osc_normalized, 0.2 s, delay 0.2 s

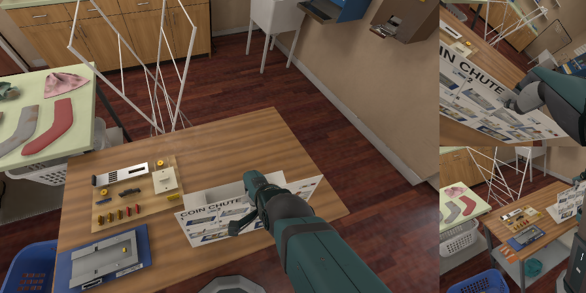R 45 433 304, 3 0 -100, -4 100 0, 0, tips 14 36 124, 19 47 124, 5 50 122. Base. Head 85 55. Camera -58 245 825, 5 57 -82, 100 -9 0

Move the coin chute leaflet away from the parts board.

[0.000, 0.000, 0.000, 0.000, 0.000, 0.000, 1.00, 0.000, 0.000, 0.000, 0.001, 0.010, 0.000, 0.000, 0.000, 0.000, 0.239, 0.000, 0.002, 0.000, 0.000]
